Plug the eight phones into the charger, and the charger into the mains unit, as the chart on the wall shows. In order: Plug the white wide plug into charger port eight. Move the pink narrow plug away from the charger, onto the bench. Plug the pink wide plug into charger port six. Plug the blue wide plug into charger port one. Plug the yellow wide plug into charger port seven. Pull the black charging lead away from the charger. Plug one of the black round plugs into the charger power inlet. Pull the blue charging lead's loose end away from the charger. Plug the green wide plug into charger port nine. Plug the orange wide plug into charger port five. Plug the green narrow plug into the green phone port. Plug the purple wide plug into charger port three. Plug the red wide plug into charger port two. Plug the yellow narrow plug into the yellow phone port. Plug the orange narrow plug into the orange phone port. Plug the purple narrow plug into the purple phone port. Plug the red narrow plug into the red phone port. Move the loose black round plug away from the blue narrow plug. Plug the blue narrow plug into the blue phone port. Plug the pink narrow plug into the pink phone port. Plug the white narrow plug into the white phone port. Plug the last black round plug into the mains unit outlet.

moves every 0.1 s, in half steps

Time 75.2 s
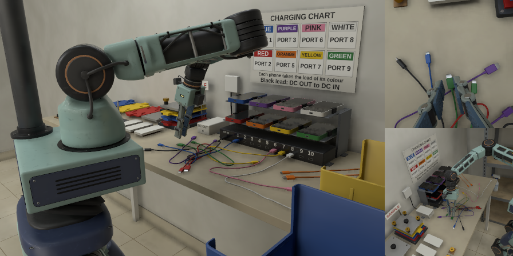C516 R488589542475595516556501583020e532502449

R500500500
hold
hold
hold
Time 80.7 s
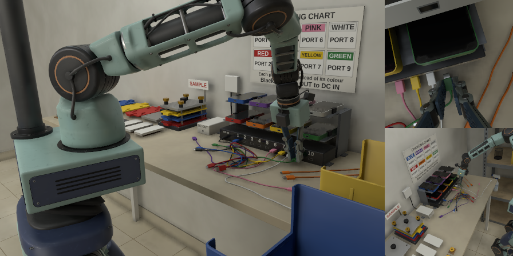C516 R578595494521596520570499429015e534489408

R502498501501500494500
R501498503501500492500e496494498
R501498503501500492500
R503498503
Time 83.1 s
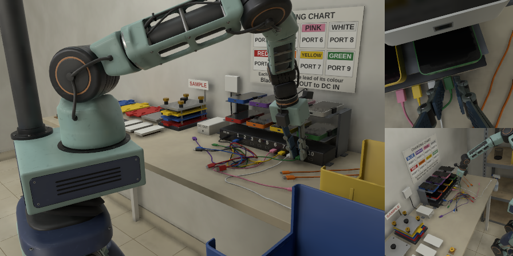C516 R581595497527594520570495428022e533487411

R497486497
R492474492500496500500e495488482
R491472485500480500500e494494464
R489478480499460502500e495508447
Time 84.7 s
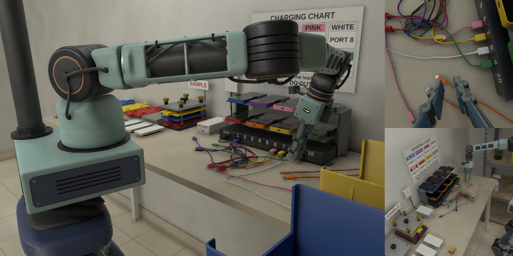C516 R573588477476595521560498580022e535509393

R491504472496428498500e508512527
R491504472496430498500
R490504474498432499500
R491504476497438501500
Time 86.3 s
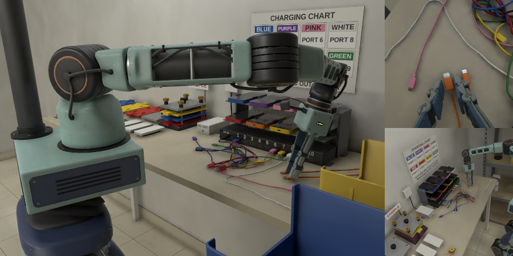C516 R570597469470595498494500600022e537514402

R500512500
R501504498500500500500
hold
hold
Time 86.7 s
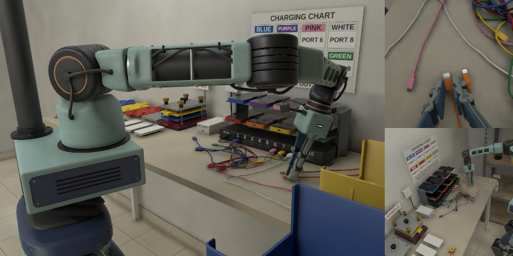C516 R570598468470595499494500600015e537515401

hold
R500498500
R500484500e498498495
R498468504500504500500
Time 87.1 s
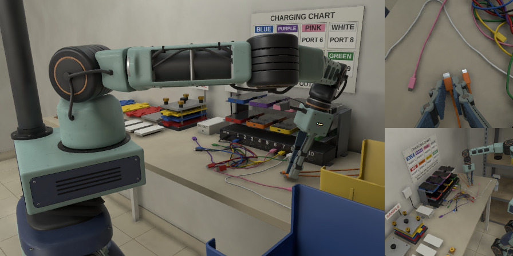C516 R570597468470595499494500600015e537514401

R494462515500520500500
R490464528500540500500
R484472541499560502500e497486488
R480480550500570500500e495486482
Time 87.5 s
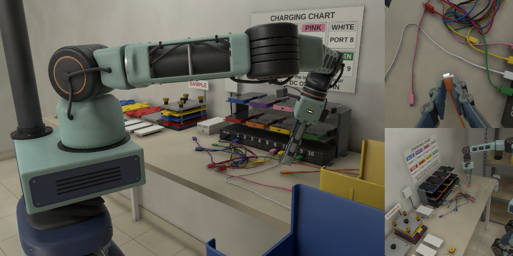C516 R567588476472596508530501596015e537510399

R480490550500574500500e493486477
R482496547500576500500e493486477
R482498547502576501500
R482500547502576501500
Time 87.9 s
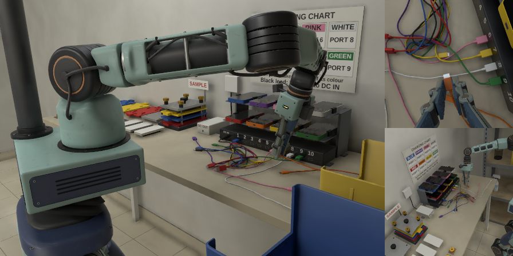C516 R563588486481596522577501564015e535506395

R481498548502574501500e493468495
R483498549500574500500e494464504
R484500547500576500500e494454515
R482500547500576500500e493448525
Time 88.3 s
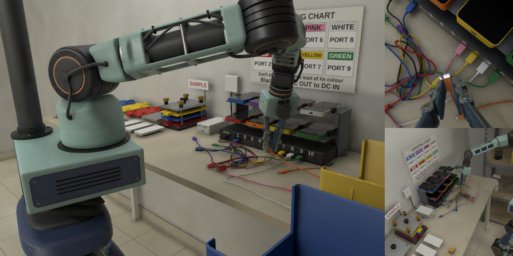C516 R559588497496596528599501512015e534497396

R482500545500574500500e494446539
R482502545501576498500e493444551
R482508547503574499500
R482514547502572501500
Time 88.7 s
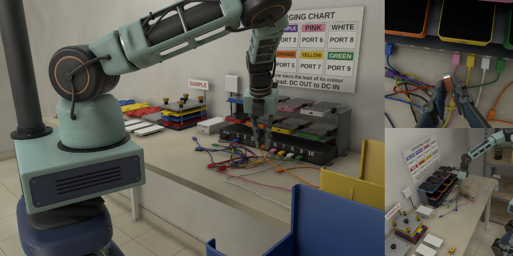C516 R554589507512596526590500456015e532486408

R487520540500566500500
R491524531500554500500e497490566
R498520525500532500500e503508543
R506516520500514500500
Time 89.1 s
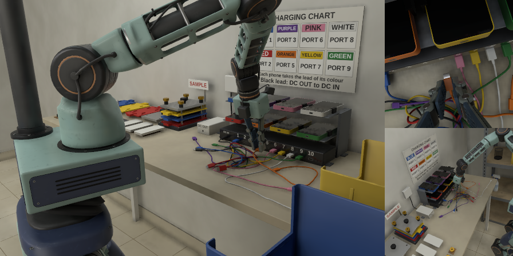C516 R553594514520596520571500430015e532483423

R513512519
R515508515
R509504510
hold
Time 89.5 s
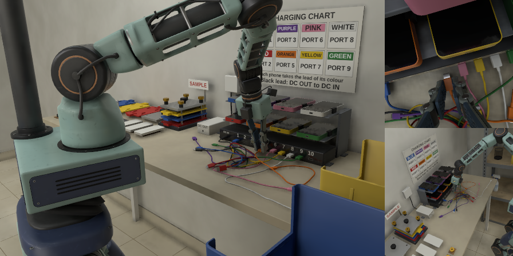C516 R556595516520596520570500429015e533485426

hold
hold
R507500503
R512500507
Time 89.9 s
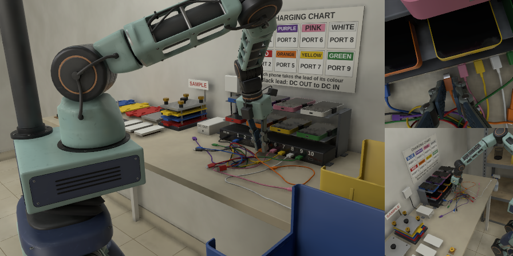C516 R557595517520596520570500429015e533485426

R511500509502502501500
R509498508
R509498508
R510500511
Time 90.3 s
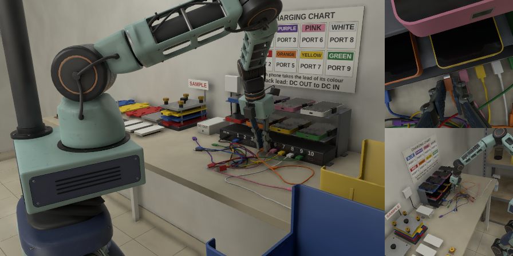C516 R558595518520596520570501428015e533487427

R513500515
R517500516501500498500
R515500515
R512500512
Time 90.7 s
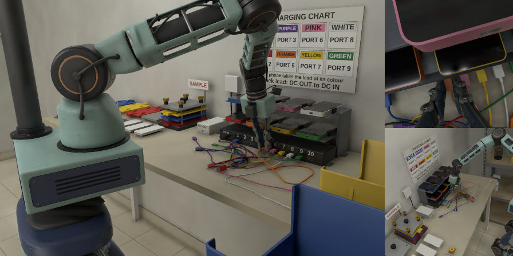C516 R559595520519596519570500428015e533488429

R507500505
R502500501
R500500500
R497500497e501502494
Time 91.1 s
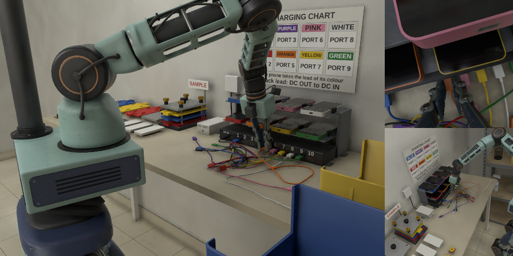C516 R559595520520596520570500429015e533487429

hold
hold
hold
R496500498500500500510
R497500497500500500507
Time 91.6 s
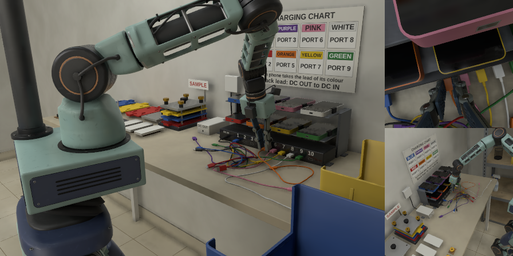C516 R559595520521596521570500429015e533488428

hold
R500500500
R498492499
R493478495
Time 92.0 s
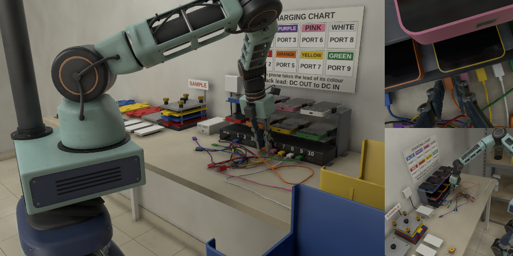C516 R559595519520596521570500429022e533487428

R483470495500492500500
R470470500497478501500
R454474506497458501497e500496480
R435474513497440501500e504504476
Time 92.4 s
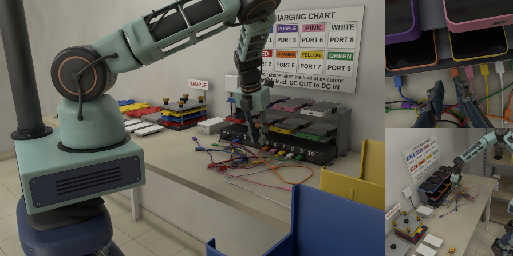C516 R552588519517596523581500442020e532483424

R427478516497432503500e506512481
R431484518497430503500e508522491
R434492526497428501500e512530503
R435500533497428501500e512536523
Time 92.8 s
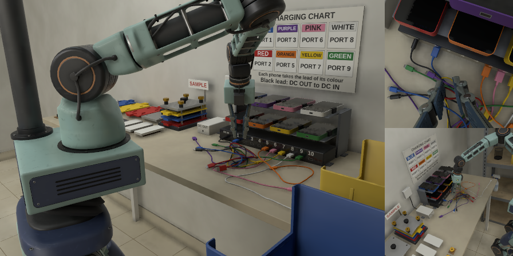C516 R539585522504596526599500484019e533487422

R437510540497426501500e511542540
R445516546496426500500e509546550
R454516550496430498500e505548563
R460514550498434499500e500544565
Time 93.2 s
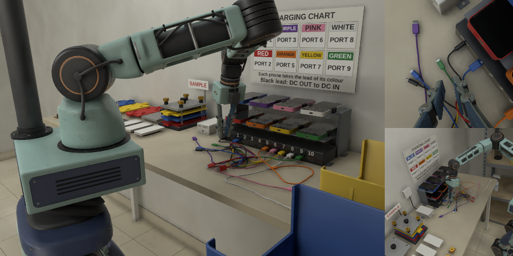C516 R525587533489597521589500545019e535497433

R471512542498446499500e496534555
R481508529500464500500e496526540
R488504517501478498500
hold
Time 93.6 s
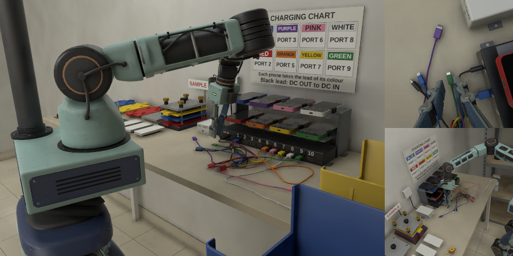C516 R520589540483597516571501570019e534503443

hold
hold
hold
R502512501503502503497
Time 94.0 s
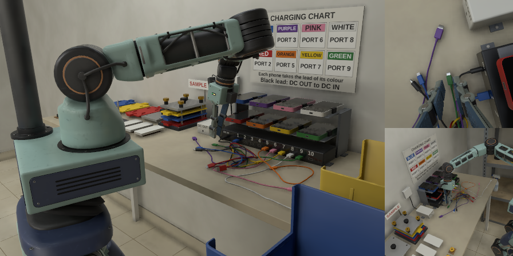C516 R520589540484597516571500571019e534503443

R502522501506504507500
R503530499506504507500
R500530500507504505500
R500530500
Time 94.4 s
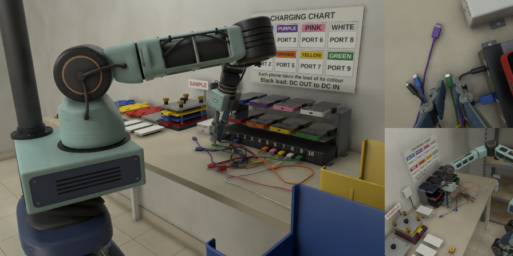C516 R520594540480596520572501569016e536507440

R500526500502500501484
R500516500
hold
hold
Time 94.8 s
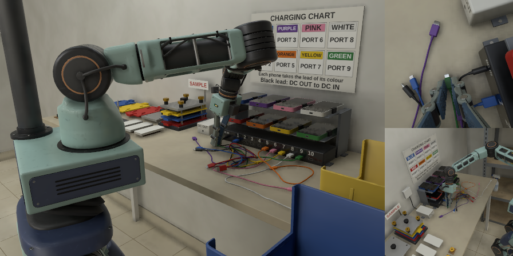C516 R520597540480595522573500569011e536509440

R498502499
R499490497
R500474496499502502500e501490494
R501452487499512502500e502474477
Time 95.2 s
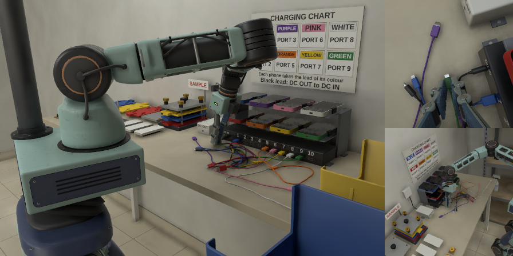C516 R520595540479595522573500568011e536508439

R505440474500524500500e501454463
R520440454500538500500e501444439
R535448435499548502500e497442422
R552462422499554502500e493448412
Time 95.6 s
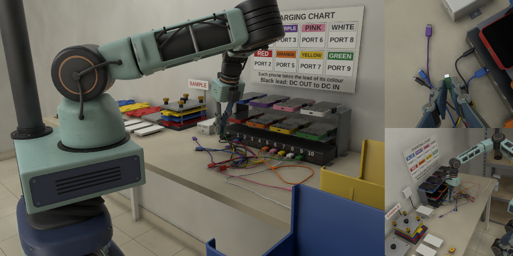C516 R524583530486595526589500546011e536496426

R563476416499556502500e489454412
R572482416499558502500e483456418
R576486416497558501500e480460426
R586490420498558499500e479466438
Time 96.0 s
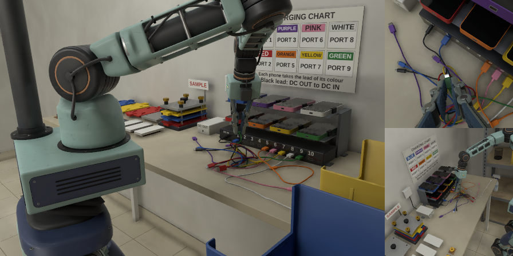C516 R537578514496595530600501509011e532486407

R591496427498558499500e480470452
R592498431498558499500e480474465
R589498437498556499500e484478476
R583500451498552499500e491484492
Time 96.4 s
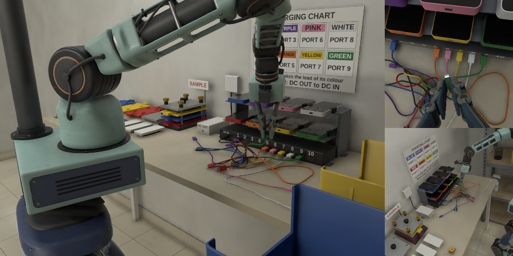C516 R559577497511596527592501460011e528481398

R579502465498546499500
R573502482499538497500
R569502493499534497500
R550500500499524497500
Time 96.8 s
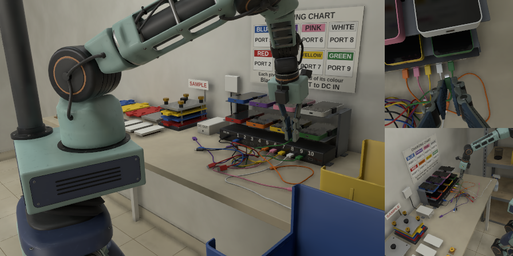C516 R576578492518596522575501434011e529480402

R533500506499514497500
R523500508
R519500511500502500500e509516508
hold
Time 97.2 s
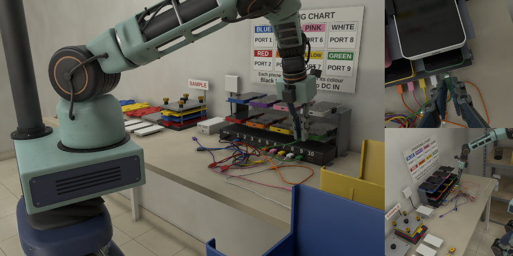C516 R582578493520596520570500429011e530482405

R503502503
hold
hold
hold
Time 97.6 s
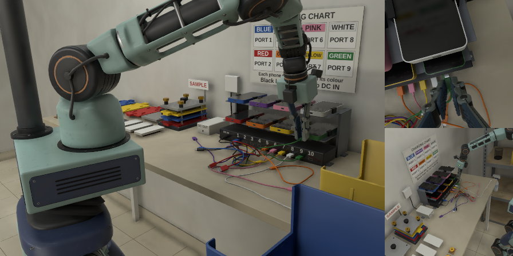C516 R582578494520596520570500429011e531483405

hold
hold
hold
R503496499504500500500
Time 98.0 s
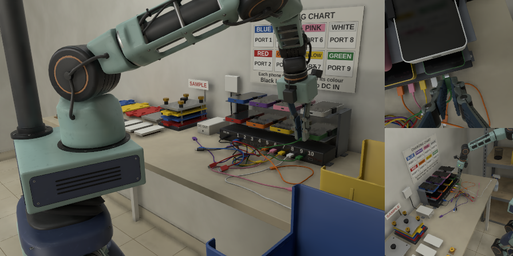C516 R582578494520596520570500429011e531483405

R503492497506500501500
R504494500
R505500504502498501500
R506502507
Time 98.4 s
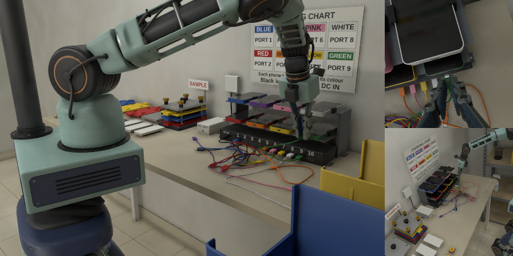C516 R583577494520595523570503429011e531483404

R508500508
R508500508
R510500511
R512500512501500498500
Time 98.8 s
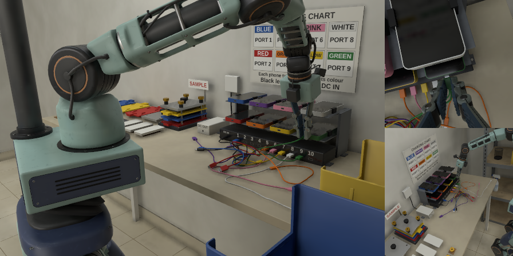C516 R584577495519596523570503429011e531484405

R514500513
R514500513
hold
R505500504
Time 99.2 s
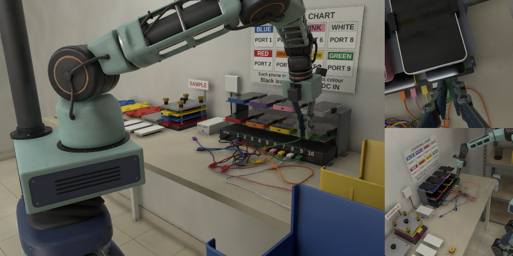C516 R585577496519596522570503429011e532485407

R502500501
R498500499
R497500497
hold
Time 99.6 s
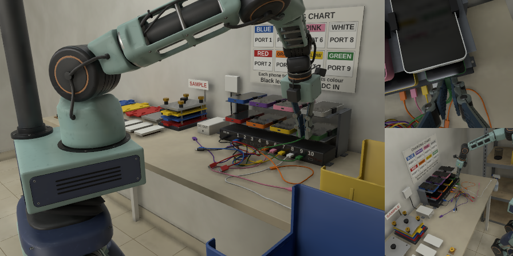C516 R585577496520595523570503429011e531484405

hold
R497498497500500500510
R497498497500500500508
hold
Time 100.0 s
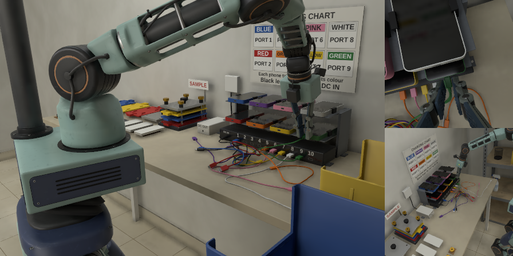C516 R585577495520595524570503429019e531483405

hold
R498494499
R493478497
R478466506500496500500
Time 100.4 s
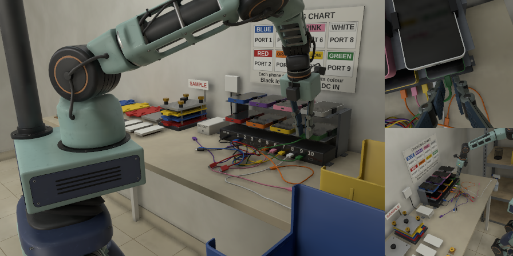C516 R584575495520595523570503429019e530482404

R456462525499486502500e491484500
R433468547497478501503e495488511
R417472564498472499500e496482524
R409484573500468500500e499488532
